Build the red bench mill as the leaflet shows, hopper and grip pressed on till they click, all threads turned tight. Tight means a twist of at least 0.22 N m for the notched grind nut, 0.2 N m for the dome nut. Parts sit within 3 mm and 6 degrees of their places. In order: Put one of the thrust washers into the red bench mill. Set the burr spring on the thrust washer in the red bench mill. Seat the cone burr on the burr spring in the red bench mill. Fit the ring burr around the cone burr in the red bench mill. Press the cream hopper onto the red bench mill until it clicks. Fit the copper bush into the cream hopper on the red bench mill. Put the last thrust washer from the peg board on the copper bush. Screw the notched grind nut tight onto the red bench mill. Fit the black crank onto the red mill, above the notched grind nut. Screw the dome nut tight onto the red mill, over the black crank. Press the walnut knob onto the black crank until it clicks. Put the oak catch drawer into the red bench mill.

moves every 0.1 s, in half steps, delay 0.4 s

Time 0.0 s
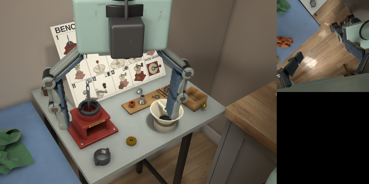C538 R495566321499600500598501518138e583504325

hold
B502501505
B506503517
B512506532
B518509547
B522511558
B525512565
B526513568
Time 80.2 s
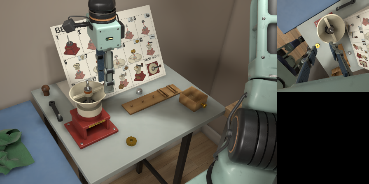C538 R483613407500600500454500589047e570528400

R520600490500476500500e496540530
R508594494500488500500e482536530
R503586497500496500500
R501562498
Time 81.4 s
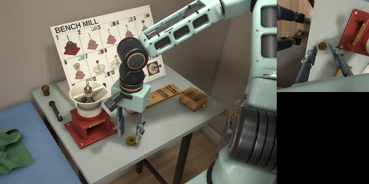C538 R500656399500600500409500542047e578548415

R508522507500502500500
R507526504500502500500
R504524501500502500500
R500518500
R500510500
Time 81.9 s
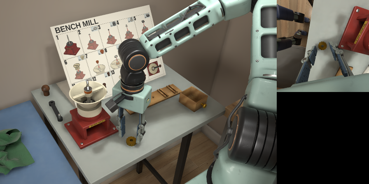C538 R501658400500600500409500543047e578549415

hold
hold
hold
R500500500500500500476
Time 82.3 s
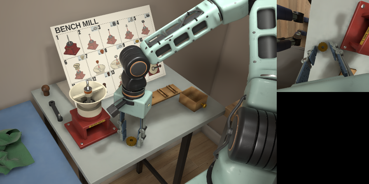C538 R501662401500600500410500544047e577551416

hold
hold
hold
hold
hold
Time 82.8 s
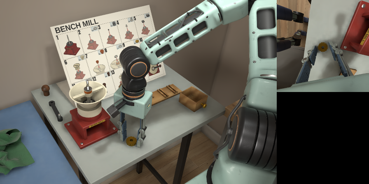C538 R501662401500600500410500544041e577551417

R500494500
R500482500
R500460500
R499436502
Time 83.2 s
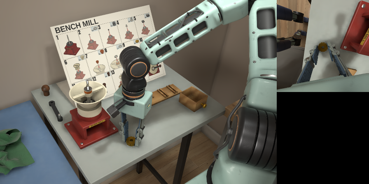C538 R501663401500600500410500544032e577551417

R499416502e528468473
R500404500e529468470
R500400500e527468469
R500398500e523470470
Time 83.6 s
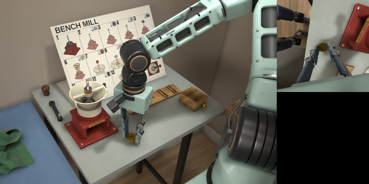C538 R501656401500600500410500544032e579549415

R494398504500498500500e515474475
R487400506501492498500e502480482
R473406512499480497500
R452418518498464499500
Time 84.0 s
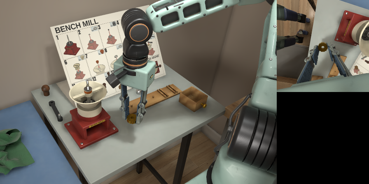C538 R501635401500600500410499543032e585541408

R430436527500450500500
R415460533500440500500
R408478535500434500500e408534543
R411488534502434501500e408538537
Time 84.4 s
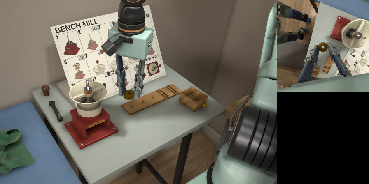C538 R497613403500600500406500533032e586537404

R423498529502444501500
R440506522501456503500
R461514515501472503500
R483522507501488503500
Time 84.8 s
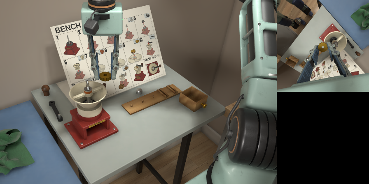C538 R479605409501600499401501487032e569541411

R495520503502496501500
R500510500
R500502500
hold
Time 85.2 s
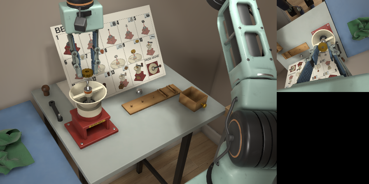C538 R467607414500600500409500460032e555547415

hold
R500508500
R503518499
R502524501
R500526500
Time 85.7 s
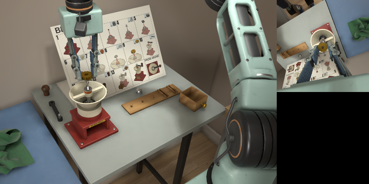C538 R467609414500600500409501459032e554548416

R500524500
R500522500
R500518500499500502500
R501516498
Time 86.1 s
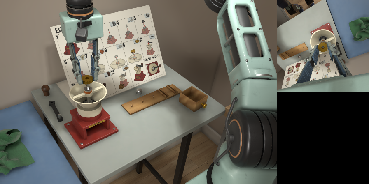C538 R467613414500600500409501459032e555549417

hold
R500502500
hold
hold
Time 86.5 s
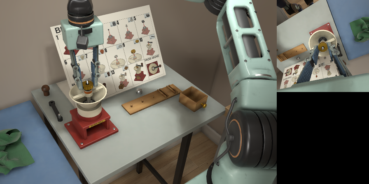C538 R467618414500600500409500459032e555551418

R500502500500524500500
R500502500500552500500e498488493
R500502500500582500500
R500502500500604500500
R501502498500612500500
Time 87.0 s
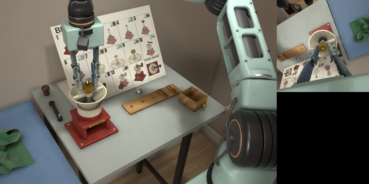C538 R467618414500600500408500461032e555552418

R501504498500616500500
R501504498501616498500e494464473
R501504498501616498500
R501504498500614500500
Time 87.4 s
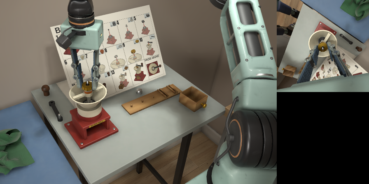C538 R467618414500600500404500526032e555546415

R501504498500614500500
R503504499501614498500
R503504499501616498500
R503504499501614498500
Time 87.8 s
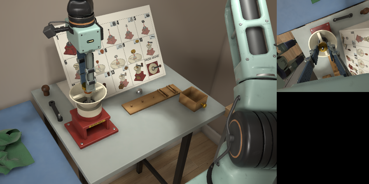C538 R467618414500600500459500591032e554537408

R503504499501614498500
R503504499501616498500
R503504499501616498500
R502504501501616498500e487486481
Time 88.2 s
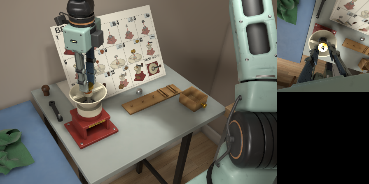C538 R467618414499600500544500590032e552529400

R502504501501614498500e496498499
R502502501501614498500e499504504
R502502501501616498500e497502503
R503502499501616498500e497502503
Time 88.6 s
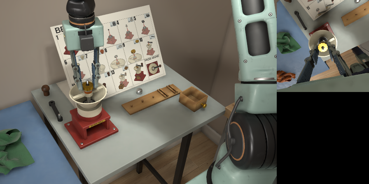C538 R467618414499600500597501524032e549523392

R503502499501614498500e494500498
R504502499501616498500
R504502499501612498500
R504502499499590497500
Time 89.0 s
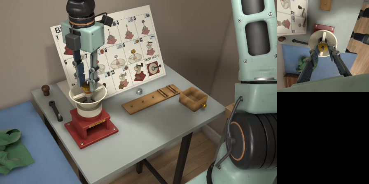C538 R467618414499600500580501441032e549522392

R504502499499566497500
R504502499499536497500
hold
hold
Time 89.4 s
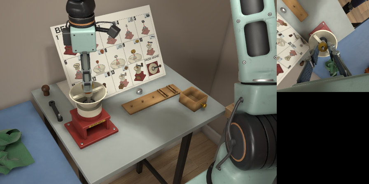C538 R467618414499600500509500400032e547520389

R504502499499498497510
hold
hold
hold
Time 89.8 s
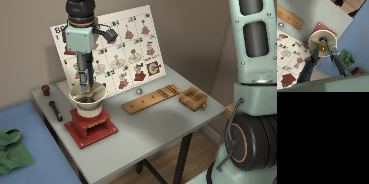C538 R467618414499600500486500401032e546519386

R498500499500496500500
R500500500500476500500
R500500500500452500500
R500500500500422500500
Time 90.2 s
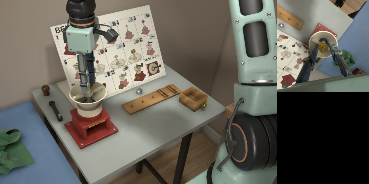C538 R468618414500600500487500401042e546519386

R500500500500398500500e512516527
R500500500498390499500
R498500499498388499500
R499500502498388499500
